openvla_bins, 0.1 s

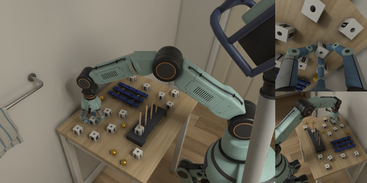R -217 133 1127, -3 75 66, -88 -33 33, 36, tips 0 -25 147, 23 13 147, -24 13 147. Base. Camera 880, 3 -75 -66

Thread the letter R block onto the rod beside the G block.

128 128 128 128 128 128 33 128 128 128 128 128 128 128 128 128 128 128 128
